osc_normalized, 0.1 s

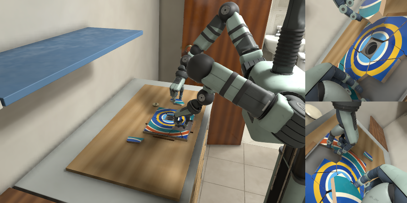R 401 -270 107, 0 0 -100, 49 87 0, 27, tips 13 12 104, 12 66 105, 6 38 53, -9 36 47. L 371 -130 46, 0 0 -100, -97 25 0, 5, tips 13 -26 105, 13 -51 105, 5 -36 62, -8 -34 55. Base. Camera 370 782 639, 13 -88 -46, -99 -15 0

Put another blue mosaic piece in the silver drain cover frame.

[0.000, 0.000, 0.000, 0.000, 0.000, 0.000, 0.72, 0.000, 0.000, 0.000, 0.000, 0.000, 0.000, 0.000, 0.000, 0.000, 0.000, 0.000, 0.000, 0.000, -0.004, 0.035, 0.000, 0.000, 0.000, 0.87, 0.000, 0.000, 0.000, 0.000, 0.000, 0.000, 0.000, 0.000, 0.000, 0.000, 0.000, 0.000, 0.000, 0.000, 0.000]
